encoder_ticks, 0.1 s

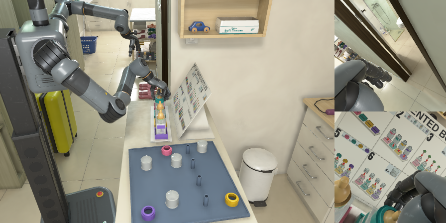R joints 36 16 -57 96 2 -94 84, 556 11 977, 1 3 -100, 94 -34 0, 42, tips 16 15 123, 26 72 124, 6 74 124, -14 43 57. L joints 57 102 -61 109 -116 71 -98, 517 424 1119, 1 0 -100, -64 -77 0, 96, tips 17 13 122, 29 -106 123, 6 -107 125, -18 -107 121. Torso joints 784. Camera 169 -1184 1627, 29 81 -51, 94 -34 0
2453,2231,1399,3141,2070,975,3005,42,16,15,123,26,72,124,6,74,124,-14,43,57,2693,3207,1349,3294,730,2856,935,96,17,13,122,29,-106,123,6,-107,125,-18,-107,121,784

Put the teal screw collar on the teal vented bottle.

2464,2142,1420,3046,2022,860,3157,27,20,35,120,25,63,122,6,65,122,-13,43,57,2693,3206,1349,3292,731,2857,933,96,17,13,122,29,-106,123,6,-107,125,-18,-107,121,783
